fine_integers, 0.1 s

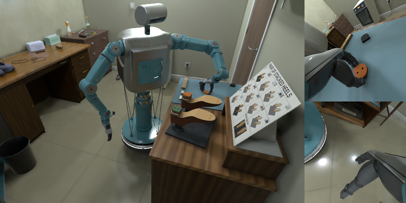R 108 -384 426, -49 -14 -86, 86 4 -50, 96, tips 15 -12 123, 21 106 124, 4 106 125. L 340 415 763, 0 0 -100, 97 25 0, 50, tips 15 -14 125, 24 -79 125, 6 -79 125. Base. Camera 1255 -526 1476, -75 37 -55, 44 90 1
10757,-38405,42586,-18900,-20466,6544,9600,1505,-1213,12304,2121,10570,12423,406,10636,12531,34025,41475,76261,-19279,-24783,1,5014,1503,-1409,12461,2377,-7921,12547,615,-7925,12535,0,0,0

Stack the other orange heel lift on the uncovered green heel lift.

10755,-38381,42587,-18898,-20463,6550,9600,1500,-1198,12309,2123,10560,12426,403,10630,12534,34045,41490,76050,-19280,-24790,-13,4112,1510,-1914,12460,2378,-7422,12546,620,-7430,12529,0,-11,0
